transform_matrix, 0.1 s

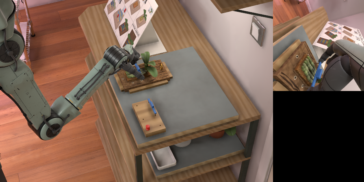R 628 96 83, 54 -20 -82, 35 94 0, 54, tips 19 6 149, 20 104 150, 8 54 76, -13 51 67. Base. Camera -204 -1039 1372, 41 57 -71, 79 -62 -4
matrix: -0.767 0.349 0.539 0.628 0.285 0.937 -0.201 0.096 -0.575 -0.001 -0.818 0.083; gripper: 0.054; thumb: 0.019 0.006 0.149; index: 0.020 0.104 0.150; middle: 0.008 0.054 0.076; ring: -0.013 0.051 0.067
base: 0.000 0.000 0.000

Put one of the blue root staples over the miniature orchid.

matrix: -0.766 0.349 0.540 0.628 0.285 0.937 -0.201 0.096 -0.577 0.000 -0.817 0.079; gripper: 0.039; thumb: 0.020 0.018 0.149; index: 0.021 0.092 0.150
